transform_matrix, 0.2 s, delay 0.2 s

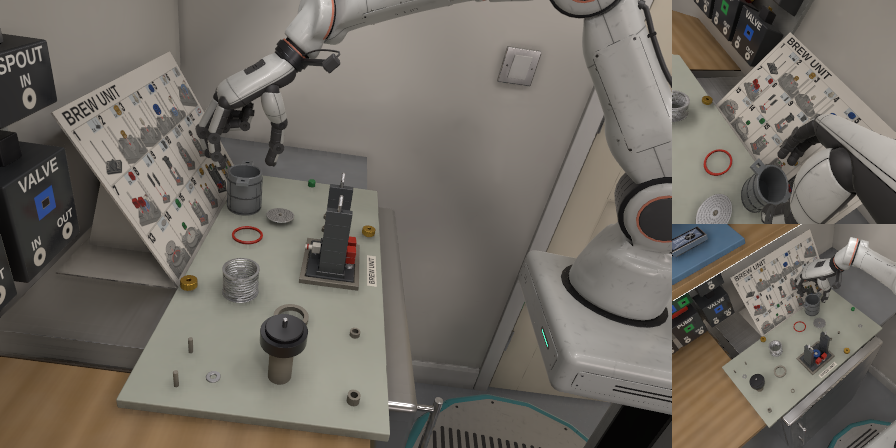R 754 -90 976, 0 0 -100, 89 46 0, 76, tips 21 18 177, 34 115 178, 9 115 178, -14 57 94, -31 56 85. Base. Camera 497 716 1342, 7 -86 -51, -98 -15 12
matrix: -0.462 0.887 0.001 0.754 0.887 0.462 -0.001 -0.090 -0.002 0.000 -1.000 0.976; gripper: 0.076; thumb: 0.021 0.018 0.177; index: 0.034 0.115 0.178; middle: 0.009 0.115 0.178; ring: -0.014 0.057 0.094; little: -0.031 0.056 0.085
base: 0.000 0.000 0.000

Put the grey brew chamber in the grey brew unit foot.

matrix: -0.470 0.883 0.000 0.754 0.883 0.470 -0.001 -0.090 -0.001 0.000 -1.000 0.946; little: -0.030 0.056 0.085
